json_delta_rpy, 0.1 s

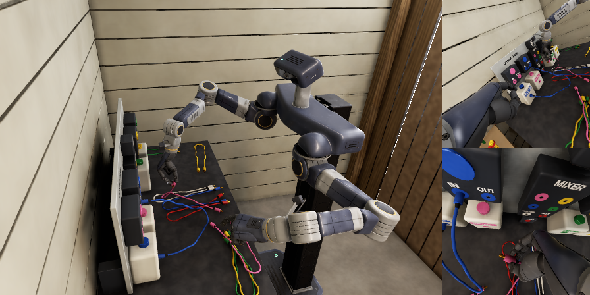R 546 -67 204, -37 40 -84, 78 -36 -51, 8, tips 15 35 124, 24 58 126, 7 57 125, -10 42 56, -22 42 51. L 409 425 335, 13 -32 -94, -75 58 -30, 0, tips 32 -78 94, 29 -110 121, 5 -40 64, -10 -38 58, -22 -38 54. Base. Camera 639 1028 1014, -23 -83 -51, -97 25 2

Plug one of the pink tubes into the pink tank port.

{"right": {"position": {"x": 1.9, "y": 3.0, "z": -3.8}, "rotation": {"roll": 0.6, "pitch": 1.1, "yaw": -3.7}, "grip": 0.00}}
